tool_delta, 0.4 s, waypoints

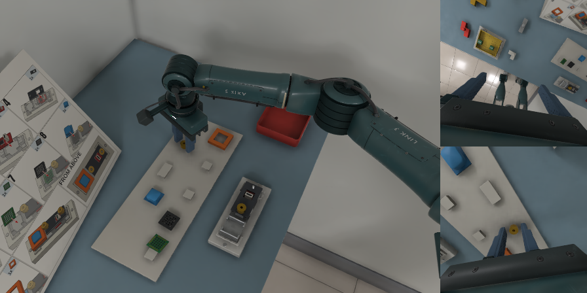R -57 713 545, -1 100 0, -69 0 72, 31. L -118 411 -1, 0 100 0, 22 0 98, 110. Base. Camera 739, 3 80 60, 100 -4 0

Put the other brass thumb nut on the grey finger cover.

R500500500500500500471 L500500500 B500500500
